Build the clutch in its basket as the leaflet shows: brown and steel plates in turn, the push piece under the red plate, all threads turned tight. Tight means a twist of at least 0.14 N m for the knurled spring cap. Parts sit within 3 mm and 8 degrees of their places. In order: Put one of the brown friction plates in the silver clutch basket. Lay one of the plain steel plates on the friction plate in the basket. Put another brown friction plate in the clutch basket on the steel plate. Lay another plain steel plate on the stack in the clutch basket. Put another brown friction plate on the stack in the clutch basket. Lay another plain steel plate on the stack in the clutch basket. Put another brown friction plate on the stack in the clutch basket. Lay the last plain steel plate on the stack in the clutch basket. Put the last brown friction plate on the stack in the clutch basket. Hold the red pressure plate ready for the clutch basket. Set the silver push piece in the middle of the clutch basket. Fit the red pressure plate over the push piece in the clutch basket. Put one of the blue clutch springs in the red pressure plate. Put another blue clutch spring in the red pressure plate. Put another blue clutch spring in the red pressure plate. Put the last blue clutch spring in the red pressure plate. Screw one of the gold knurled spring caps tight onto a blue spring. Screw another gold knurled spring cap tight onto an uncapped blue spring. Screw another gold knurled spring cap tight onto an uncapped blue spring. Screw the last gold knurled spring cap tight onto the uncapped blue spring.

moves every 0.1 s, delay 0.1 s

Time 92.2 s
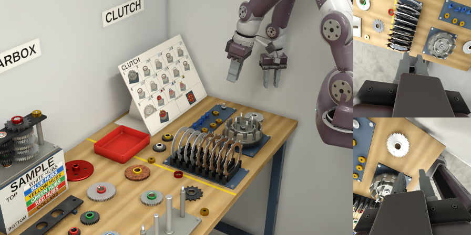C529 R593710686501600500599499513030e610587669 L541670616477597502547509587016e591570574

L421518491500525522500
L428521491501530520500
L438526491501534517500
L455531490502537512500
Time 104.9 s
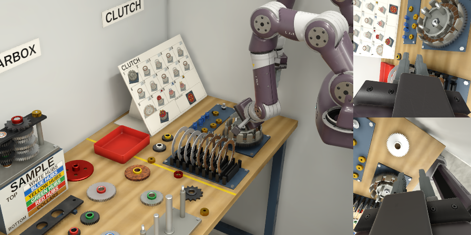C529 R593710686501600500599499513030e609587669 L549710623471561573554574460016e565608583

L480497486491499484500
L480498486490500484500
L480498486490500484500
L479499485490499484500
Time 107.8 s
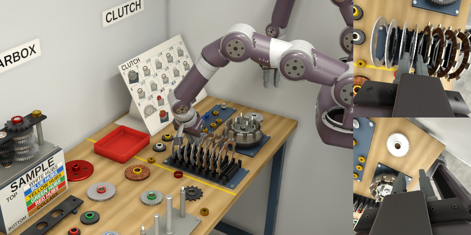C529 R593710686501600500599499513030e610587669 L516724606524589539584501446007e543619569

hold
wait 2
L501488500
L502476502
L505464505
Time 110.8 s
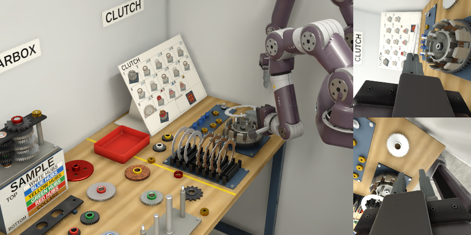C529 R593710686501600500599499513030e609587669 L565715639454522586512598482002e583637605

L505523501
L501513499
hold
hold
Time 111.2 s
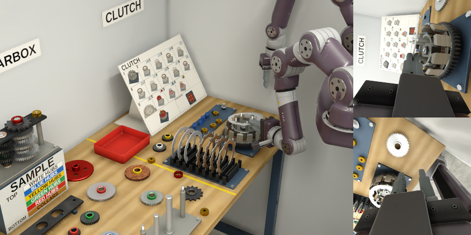C529 R593710686501600500599499513030e609587669 L568724640454516587507599485002e587650606

hold
L500505499501500501500
L500511499502500501500
L500511498
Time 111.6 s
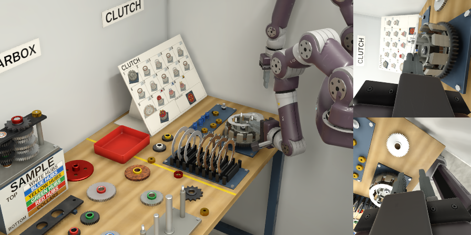C529 R593710686501600500599499513030e609587669 L568726640454516587506599485002e587651606

L500507498500500500510
hold
hold
hold
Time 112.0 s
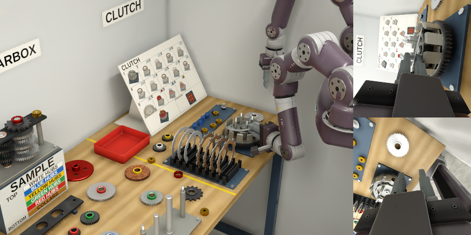C529 R593710686501600500599499513030e609587669 L567729640454515587506599486012e587655606

L501499498
L503499493
L506499489
L507498486
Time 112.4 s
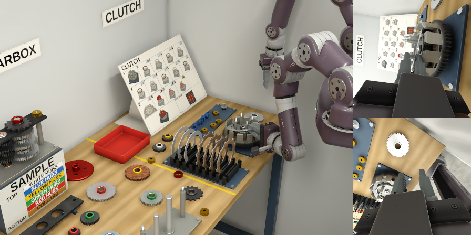C529 R593710686501600500599499513030e609587669 L568729639454515587506599486012e587655605

L507497487
L505497491
L502499496
hold
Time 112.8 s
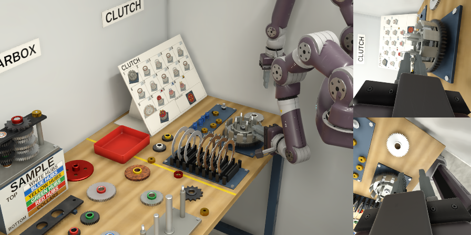C529 R593710686501600500599499513030e609587669 L570728635454515587506599486012e588655605

hold
L498490492499500496503
L495481485497500491500
L490479480495501487500
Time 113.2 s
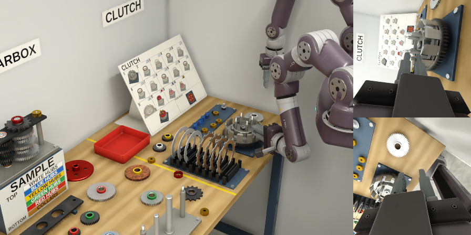C529 R593710686501600500599499513030e609587669 L570726633454518587510598485012e586654604

L486482476494502484500
L484485476494502483500
L484488478494502483500
L485490479493502482500
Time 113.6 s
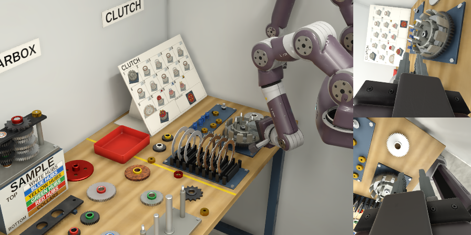C529 R593710686501600500599499513030e609587669 L564719624462535585531592476015e570638594

L486491479493502482500
L487492480493502482500
L486493480494503482500
L486493480493503482500
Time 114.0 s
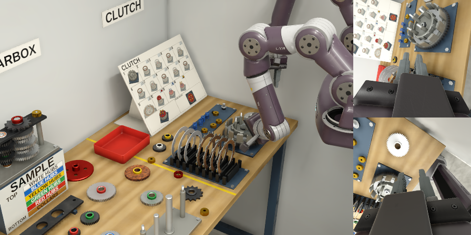C529 R593710686501600500599499513030e609587669 L558716616475552582553578467015e557622578

L486494480493502483500
L487494481493502483500
L487495481493502482500
L486495480493502482500
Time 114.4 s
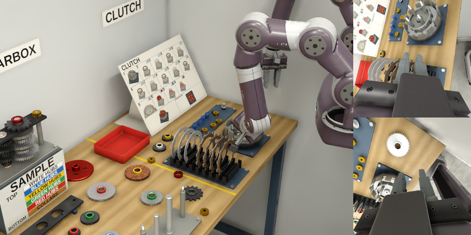C529 R593710686501600500599499513030e609587669 L552714608492563577569559459015e552610565

L485495479492502483500
L485496478492503483500
L484496478493503482500
L482497476493502482500
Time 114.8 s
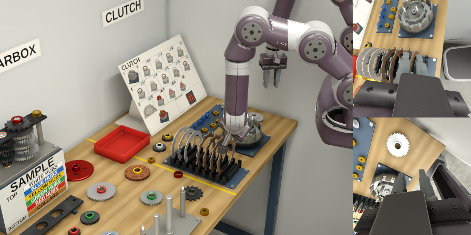C529 R593710686501600500599499513030e609587669 L546712599511570570580536451015e550603557

L481499475492502483500
L479502474493502483500
L478507474493502484500
L484515480495501488500
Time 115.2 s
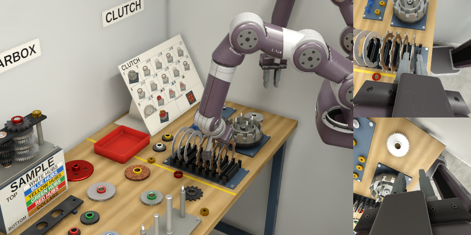C529 R593710686501600500599499513030e609587669 L537712589530572563584511447015e545606551

L490521488497501493500
L497515496
hold
hold
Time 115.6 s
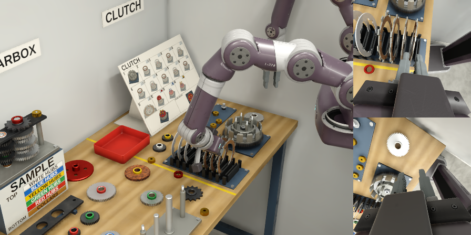C529 R593710686501600500599499513030e609587669 L532719584538571560584501446015e541616548

L501499500
L501501501
L505507506499500501500
L510512512499499501500
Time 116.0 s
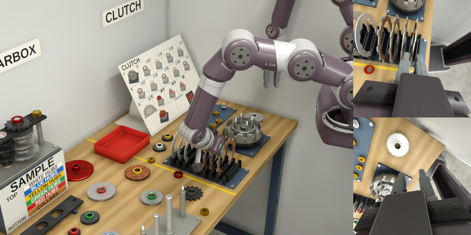C529 R593710686501600500599499513030e609587669 L533719585537571560584501446015e541616548

L511513513
L508510510
L505505505
hold
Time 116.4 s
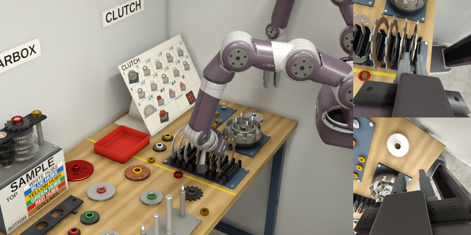C529 R593710686501600500599499513030e609587669 L536724590536572559585501447015e540619552

hold
L500499499500500500485
hold
hold
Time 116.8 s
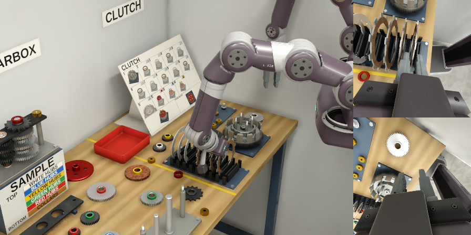C529 R593710686501600500599499513030e609587669 L536724590536572559585501447003e540619552

hold
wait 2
L502488500
L502476502
L504465506
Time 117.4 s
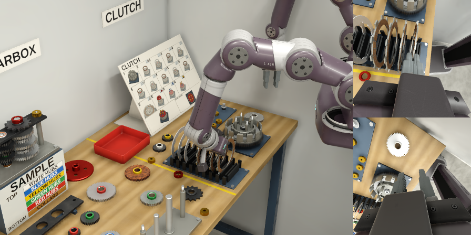C529 R593710686501600500599499513030e609587669 L536721590536572559585501447003e541617552

L507459510
L512455518
L516456526500500500500
L519463533501500503500
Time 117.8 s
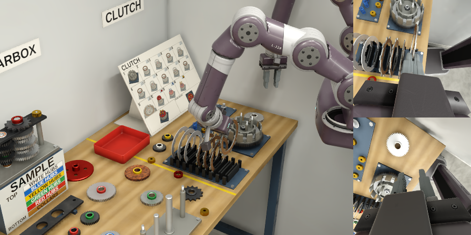C529 R593710686501600500599499513030e609587669 L540705595536572559585502447003e547603555

L521473535503500506500
L520484531506499511500
L518492525508499516500
L516498520508499518500
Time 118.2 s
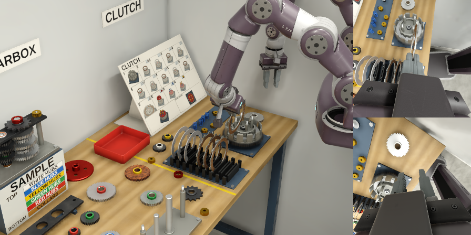C529 R593710686501600500599499513030e609587669 L547695609526573563584514448003e557590563

L515501517508498518500
L514504515508498518500
L513505514508498519500
L512506513508499519500
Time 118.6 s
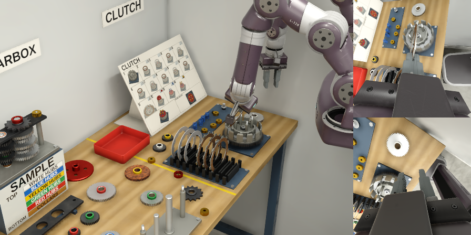C529 R593710686501600500599499513030e609587669 L553696617506570571578541453003e563588568

L511507513507499519500e504515518
L511509512507498519500e501520523
Re499500500 L511510512507498518500e503526525
L510510512508498518500
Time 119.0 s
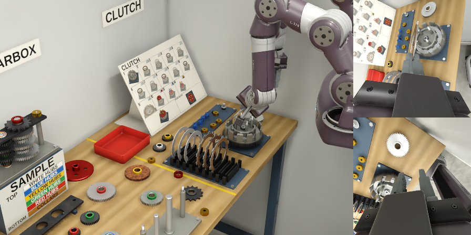C529 R593710686501600500599499513030e609587669 L558700623487562578565565460003e566594576

L511511512508498519500
L511512512507498519500
L510513513507498519500
L510514514508499519500
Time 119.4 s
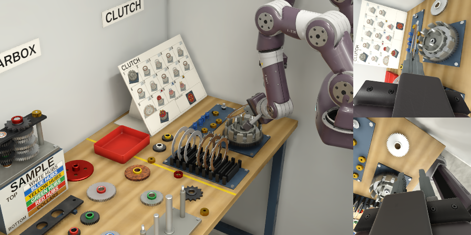C529 R593710686501600500599499513030e609587669 L562704628470548583546583468003e569608588

L510516514508499518500
L510517515508499518500
L510519516508498518500
L509524515507498516500
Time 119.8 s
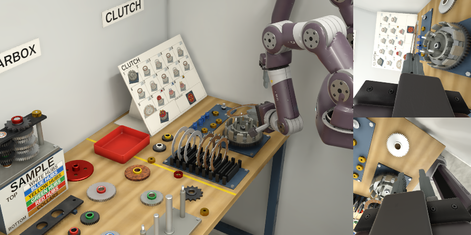C529 R593710686501600500599499513030e609587669 L565711635459529586522595479003e578627600

L508527514505499513500
L505526507503500507500
L503523501
L501514498
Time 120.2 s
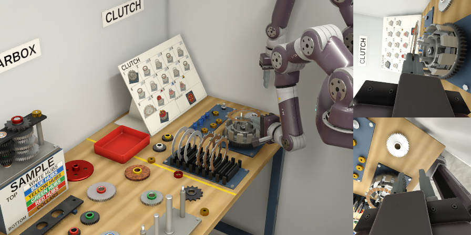C529 R593710686501600500599499513030e609587669 L567722640454516587507599485003e587646606

L501505498500500500500
L501500499
hold
L501500499
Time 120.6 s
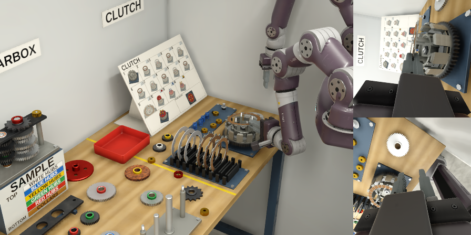C529 R593710686501600500599499513030e609587669 L568725640454517587507599485003e587649605

L501505499
L501510499501499500500
L501510498
L501507498500500500510
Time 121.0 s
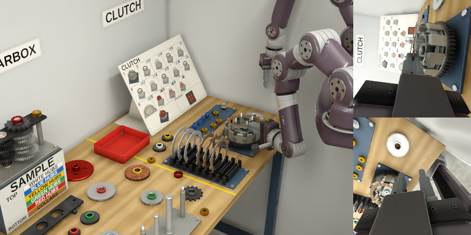C529 R593710686501600500599499513030e609587669 L568728640453516587507599486003e588652605

L501503499500500500509
hold
hold
L501499498
L503499493
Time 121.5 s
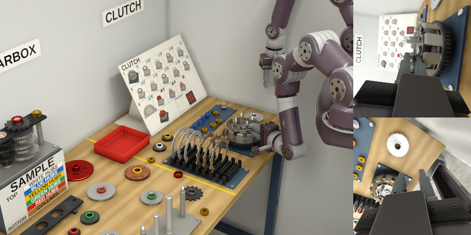C529 R593710686501600500599499513030e609587669 L568729640453516587507599486012e588654605

L506498489
L507498486
L507497487
L505498491
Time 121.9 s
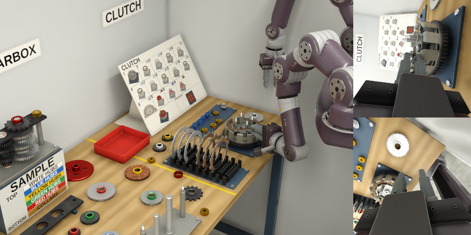C529 R593710686501600500599499513030e609587669 L570729637453516587507599485012e589655605

hold
hold
hold
L500491500
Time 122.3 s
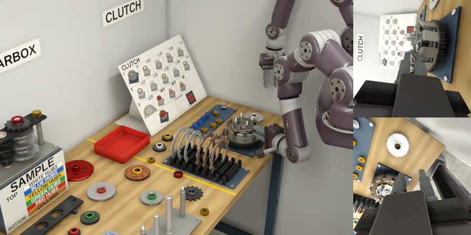C529 R593710686501600500599499513030e609587669 L571728635453516587507599485012e589655604

L499483502
L496486507
L494496511
L495506509
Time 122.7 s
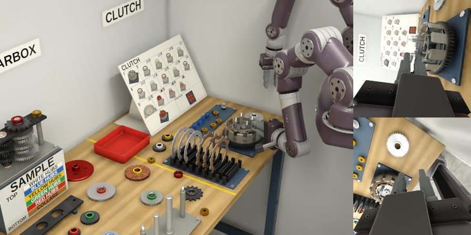C529 R593710686501600500599499513030e609587669 L570724637453516587507599485012e589650605

L497513504
L500512500
hold
L502492496
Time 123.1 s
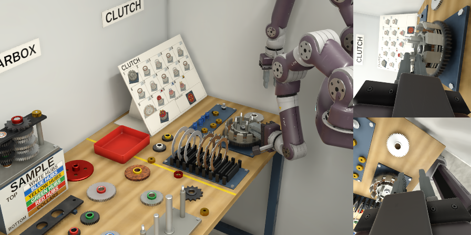C529 R593710686501600500599499513030e609587669 L568728640453516587507599486012e588654605

L503483494
L503486496
L501494498
hold
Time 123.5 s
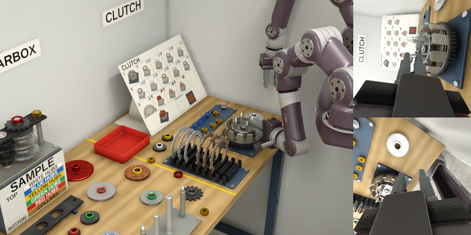C529 R593710686501600500599499513030e609587669 L569724638453516587507599485012e589650605

L500499499
L500497498500500500503
L498488495498500497500
L495480491496500493500
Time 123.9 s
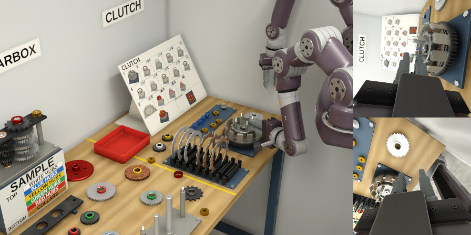C529 R593710686501600500599499513030e609587669 L569723638453517587507599485015e588649605

L487477487494499489500
L479479485492499486500
L474482484491499485500
L473487484491499484500
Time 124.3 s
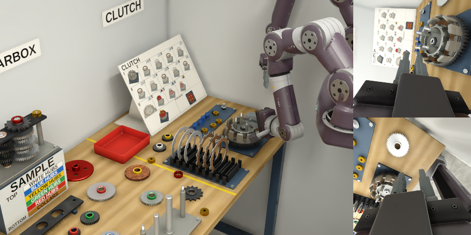C529 R593710686501600500599499513030e609587669 L562715633456533584524594476015e579633601

L474491485491499484500
L476493486491499484500
L477494487490499484500
L477495487490499484500
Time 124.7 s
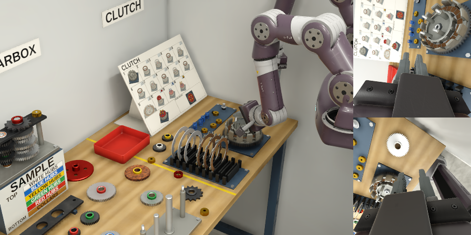C529 R593710686501600500599499513030e609587669 L552711627465552578545582465015e567615588

L477496487490500484500
L478497487490500484500
L478497487490499484500
L478498487490499484500
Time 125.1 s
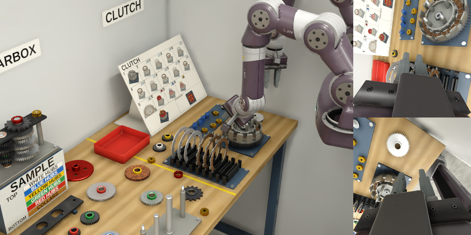C529 R593710686501600500599499513030e609587669 L542710622479569569562564455015e562602578

L478499487490499484500
L478499487490499484500
L476499486490499484500
L475500485490499484500
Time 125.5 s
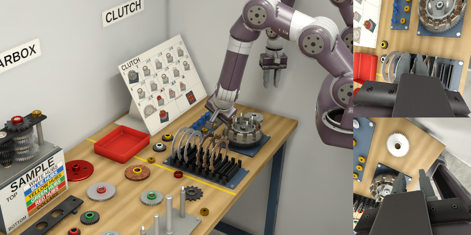C529 R593710686501600500599499513030e609587669 L532709616495581558575541449015e557598573

L474502485490499484500
L473503484490499483500
L469505483490499484500
L468508483490499486500
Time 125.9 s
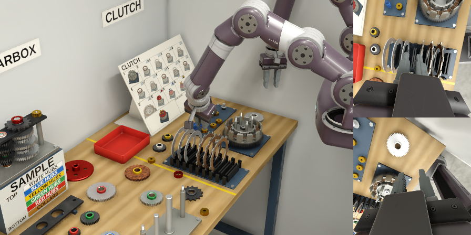C529 R593710686501600500599499513030e609587669 L519710611514587547583516446015e551602570

L473513487493499490500
L481516492496500495500
L491512497
hold
